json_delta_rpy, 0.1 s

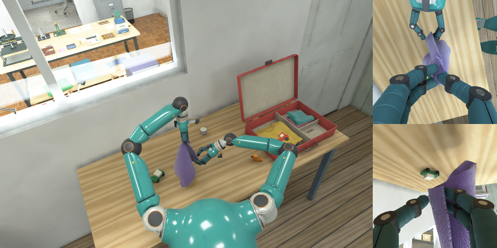R 495 21 177, 1 82 -57, -100 0 -2, 18, tips 0 -18 145, 12 17 147, -12 17 147. L 466 73 376, 1 0 -100, -100 0 -1, 0, tips 0 12 145, 12 -2 147, -12 -2 146. Base. Camera -478 44 1334, 74 1 -67, -7 -99 -9

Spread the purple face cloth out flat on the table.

{"right": {"grip": 0.07, "thumb": {"thumb_x": 0.0, "thumb_y": 1.5, "thumb_z": 0.0}, "index": {"index_x": 0.0, "index_y": -1.5, "index_z": 0.0}, "middle": {"middle_x": 0.0, "middle_y": -1.5, "middle_z": 0.0}}}
